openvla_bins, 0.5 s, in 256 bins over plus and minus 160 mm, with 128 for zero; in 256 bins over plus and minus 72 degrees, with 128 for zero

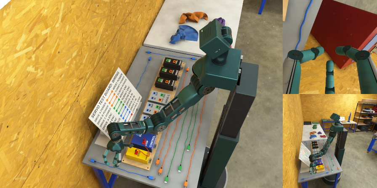R -166 403 1524, -18 96 22, -31 16 -94, 32, tips 0 -24 152, 20 12 152, -22 12 152. Base. Camera 1556, -5 -62 -78

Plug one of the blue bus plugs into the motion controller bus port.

103 127 143 120 167 168 55 128 128 128 128 128 128 128 128 128 128 128 128
